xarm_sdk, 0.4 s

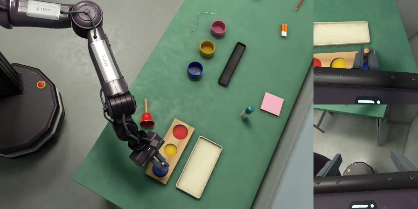R 303 -17 1189, 19 65 -73, 91 -39 -12, 110. L 620 638 893, 62 46 -64, 60 -80 0, 9. Camera 750 502 1989, -30 15 -94, 28 96 6
right.set_servo_cartesian([302.7, -17.4, 1189.2, -171.1, -42.1, 60.9])
right.set_gripper_position(850)
left.set_servo_cartesian([620.4, 638.4, 893.0, 179.6, -50.1, 37.2])
left.set_gripper_position(68)

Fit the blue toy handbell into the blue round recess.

right.set_servo_cartesian([302.6, -17.4, 1189.2, -171.1, -42.2, 60.9])
left.set_servo_cartesian([620.4, 638.0, 882.7, 179.6, -50.1, 37.2])
left.set_gripper_position(3)
